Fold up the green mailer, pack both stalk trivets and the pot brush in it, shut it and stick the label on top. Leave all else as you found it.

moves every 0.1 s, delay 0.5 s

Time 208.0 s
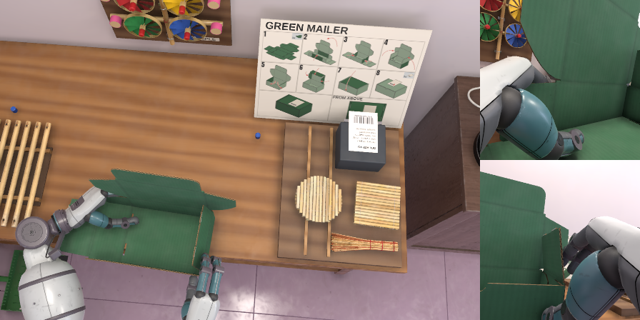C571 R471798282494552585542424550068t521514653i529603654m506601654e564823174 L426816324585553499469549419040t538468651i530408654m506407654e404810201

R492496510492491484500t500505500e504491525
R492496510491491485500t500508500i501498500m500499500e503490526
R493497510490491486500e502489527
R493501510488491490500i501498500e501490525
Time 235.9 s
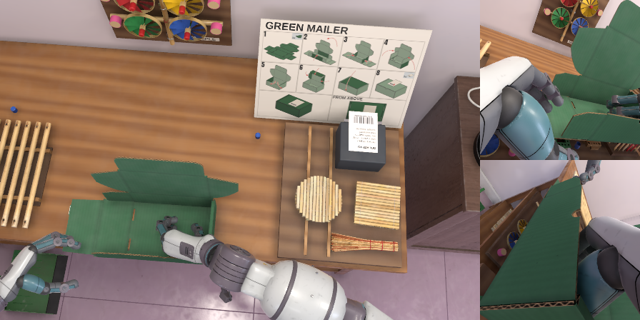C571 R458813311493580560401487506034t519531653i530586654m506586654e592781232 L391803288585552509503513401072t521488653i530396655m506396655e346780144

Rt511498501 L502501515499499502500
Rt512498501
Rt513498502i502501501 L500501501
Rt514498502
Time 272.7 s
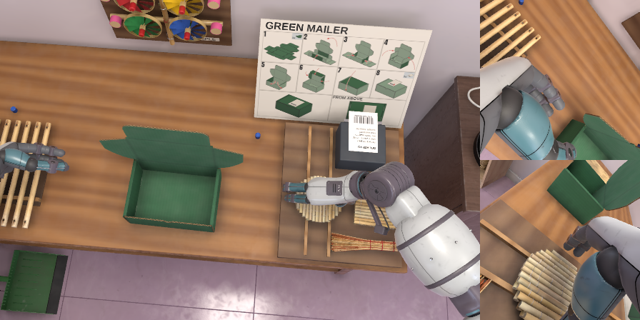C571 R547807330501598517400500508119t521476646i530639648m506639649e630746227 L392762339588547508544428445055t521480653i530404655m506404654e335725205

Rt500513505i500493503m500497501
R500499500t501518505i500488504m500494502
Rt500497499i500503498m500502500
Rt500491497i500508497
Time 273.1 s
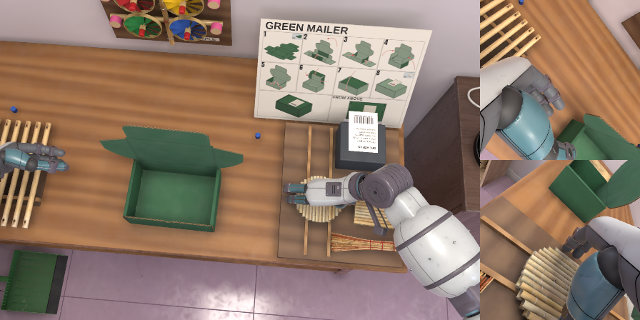C571 R547808330501598518400500508119t521475645i530636649m506637650e630747227 L392762339588547508543428445055t521480653i530404655m506404654e335725205

Rt500488497i500509497
Rt500496499i500503499
Rt500501500i500497501m500499501
Rt500506503i500493504m500495503
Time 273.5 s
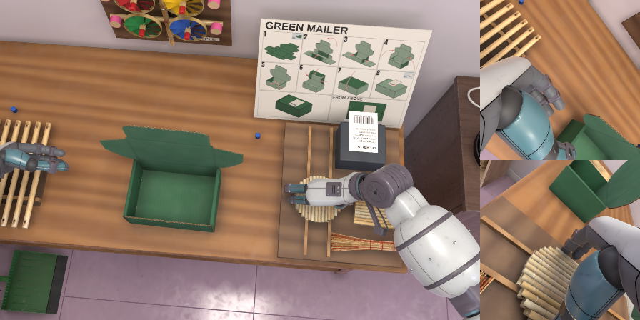C571 R547807330501598518400500508119t521488650i530630652m506633651e630747226 L392762339588547508543428445055t521480653i530404655m506404654e335725205

Rt500508504i500491505m500491504
Rt500510505i500489504m500489503
Rt500511504i500488503m500489502
Rt501500500i500499500m500490501
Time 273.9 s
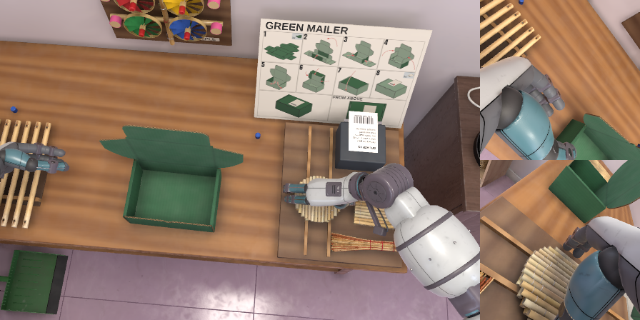C571 R547807330501598518400500508119t521477648i530639649m506638650e630747226 L392762339588547508543428445055t521480653i530404655m506404654e335725205

Rt500504501i500496501m500498500
Rt500512503i500491502m500497500
Rt500521506i499486503m500496501
Rt500526506i499484503m500493501
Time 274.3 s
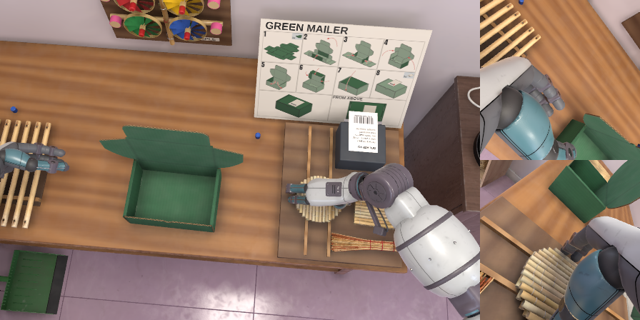C571 R547807330501598518400500508119t521485651i530628654m506628654e630747226 L392762339588547508543428445055t521480653i530404655m506404654e335725205

hold
hold
hold
hold
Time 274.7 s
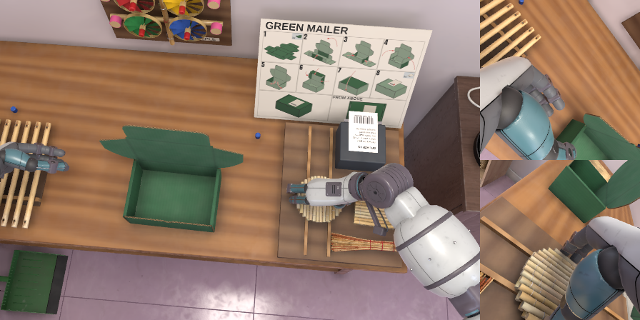C571 R547807330501598518400500508119t521484650i530626654m506625654e630746227 L392762339588547508543428445055t521480653i530404655m506404654e335725205

hold
hold
R499490500
R499477500
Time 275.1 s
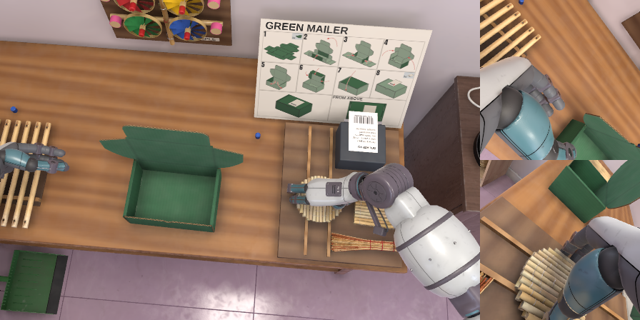C571 R547807330502598518400500508119t521485650i530626654m505625654e630746227 L392762339588547508543428445055t521480653i530404655m506404654e335725205

R500463501
R499459499
R492460497
R481466493
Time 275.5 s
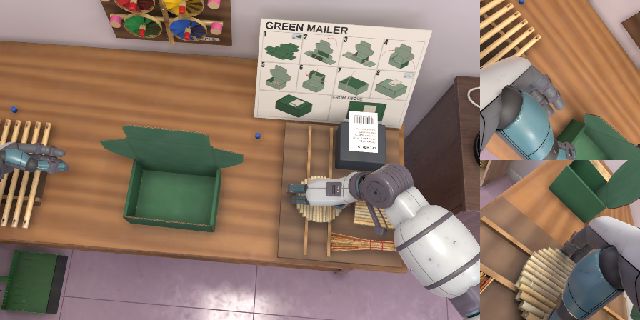C571 R547807330502598518400500508119t521486652i530626654m505625654e630746227 L392762339588547508543428445055t521480653i530404655m506404654e335725205

R466477489e495495510 L500501500
R455486486
R449493483
R448493483
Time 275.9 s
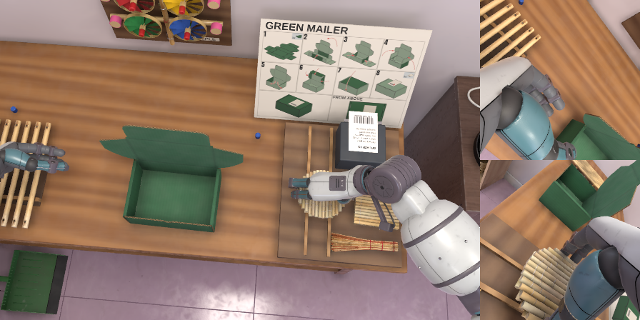C571 R546790330501598518400500508119t521486652i530626654m505625655e633741228 L392762339588547508543428445055t521480653i530404655m506404654e335725205

R448493485
R448494488
R448497495
R448499503500501500500
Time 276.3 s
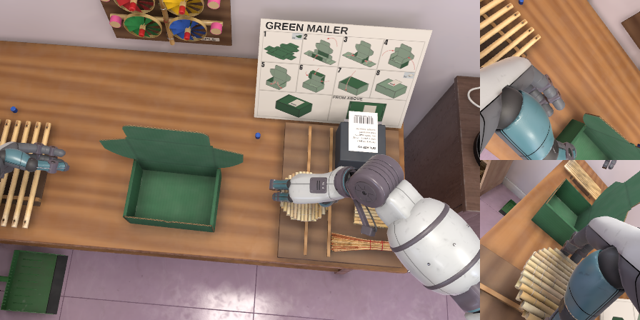C571 R532783325501598518400500508119t521486652i530626654m505625655e631740231 L392762339588547508543428445055t521480653i530404655m506404654e335725205

R448501510e463506528
R447501513e461504528
R447501513
R447500513
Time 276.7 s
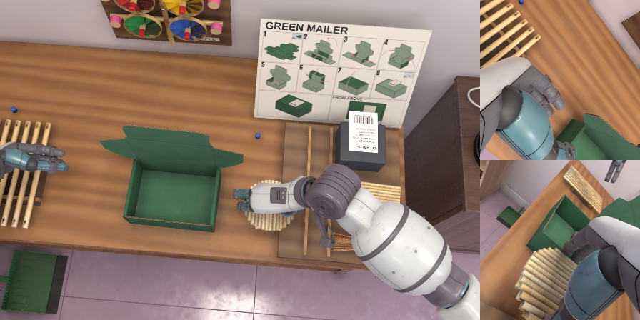C571 R510781319501598518400500508119t521486652i530626654m505625655e622744238 L392762339588547508543428445055t521480653i530404655m506404654e335725205

R447502512
R448504512
R450511512
R454519512
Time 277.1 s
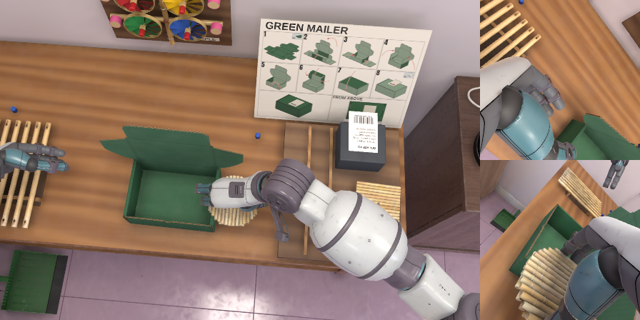C571 R488781323502598517400500509119t521486652i530626654m505625655e607747249 L392762339588547508543428445055t521480653i530404655m506404654e335725205

R463528511
R473533508
R486538505501501501500
R496540502e494514492
